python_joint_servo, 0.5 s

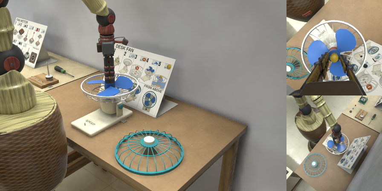R joints -7 -1 35 109 0 38 -150, 471 55 211, 0 0 -100, 40 92 0, 41. Torso joints 252. Camera -146 -1129 779, 50 74 -45, 82 -57 0
arm.servo_j([-0.119, -0.026, 0.612, 1.894, 0.009, 0.656, -2.617])
arm.gripper.move(0.041)
torso.move(0.252)

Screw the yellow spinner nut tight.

arm.servo_j([-0.121, -0.024, 0.610, 1.891, 0.003, 0.662, -2.889])
arm.gripper.move(0.017)
